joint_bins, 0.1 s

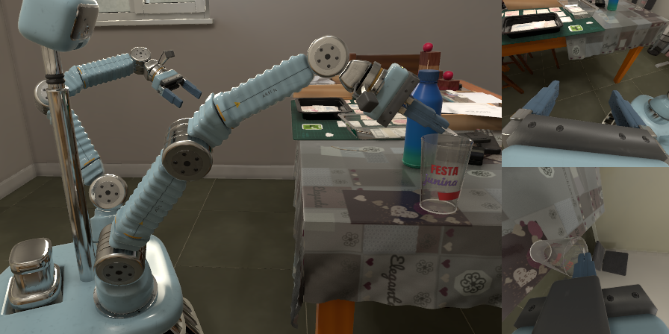R joints 13 20 -5 35 -29 58 -81, 595 -592 155, 70 -51 -50, 40 -29 87, 0. L joints -6 -28 -14 103 24 72 107, 355 279 75, 57 -63 -53, -78 -62 -11, 94. Torso joints 144. Camera 36 -1157 345, 33 88 -34, 93 -36 -2

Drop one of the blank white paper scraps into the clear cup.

128 128 128 128 128 128 128 60 128 128 128 128 128 128 128 255 128
